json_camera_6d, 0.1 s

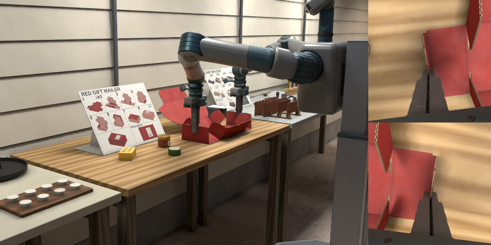R 303 -32 2463, 0 98 22, 59 -17 79, 2. L 54 38 2124, 0 98 21, 58 -17 79, 2. Base. Camera 534, 0 -98 -21
{"right": {"position": [0.303, -0.032, 2.463], "rotation": [-0.811, -0.127, 0.571, 0.585, -0.174, 0.792], "gripper": 0.002}, "left": {"position": [0.054, 0.038, 2.124], "rotation": [-0.811, -0.124, 0.571, 0.585, -0.169, 0.794], "gripper": 0.002}, "base": [0.000, 0.000, 0.000]}

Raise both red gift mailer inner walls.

{"right": {"position": [0.301, -0.036, 2.461], "rotation": [-0.810, -0.128, 0.572, 0.586, -0.171, 0.792], "gripper": 0.000}, "left": {"position": [0.053, 0.034, 2.124], "rotation": [-0.812, -0.124, 0.571, 0.584, -0.172, 0.793], "gripper": 0.000}, "base": [0.000, 0.000, 0.000]}
